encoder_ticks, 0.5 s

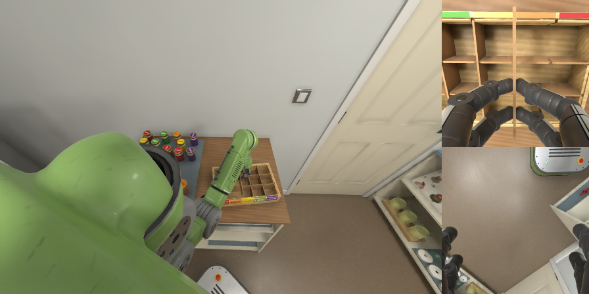R joints 30 -36 91 64 105 164 -15, 379 -370 1065, 0 0 -100, 0 100 0, 126, tips 18 -74 147, 18 74 147, -18 74 147, -18 -74 147. L joints 11 -9 50 76 114 153 60, 481 281 993, 3 3 -100, -72 69 0, 0, tips 19 5 146, 18 -8 146, -18 -7 146, -18 6 146. Torso joints 823. Base. Head 42 47. Camera 92 53 1670, 50 46 -73, 67 -74 0
2391,1634,3079,2775,3246,3919,1878,126,18,-74,147,18,74,147,-18,74,147,-18,-74,147,2173,1944,2617,2911,3346,3791,2733,0,19,5,146,18,-8,146,-18,-7,146,-18,6,146,823,0,0,2048,2526,2584

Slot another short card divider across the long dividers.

2391,1636,3077,2775,3246,3919,1879,126,18,-74,147,18,74,147,-18,74,147,-18,-74,147,2156,1926,2578,2942,3415,3677,2828,0,19,-16,134,18,22,128,-18,24,127,-18,-24,127,824,0,0,2048,2524,2583
